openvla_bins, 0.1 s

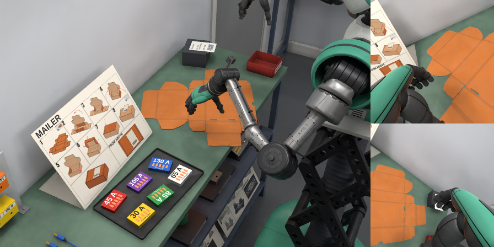R 252 -383 1669, 1 76 65, -87 -32 38, 92, tips 15 -10 123, 21 96 125, 4 97 125, -13 98 122, -28 98 106. L 75 -55 1642, 18 64 75, 92 15 -35, 88, tips 15 11 123, 21 -93 125, 4 -91 125, -12 -91 121, -28 -90 109. Base. Camera 2043, -1 -76 -65

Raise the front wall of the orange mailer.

128 128 128 128 128 128 216 128 128 128 128 128 128 128 128 128 128 128 128 128 130 127 133 134 134 129 128 126 184 128 126 128 128 131 128 128 131 128 128 131 128 128 130 128 128 128 128
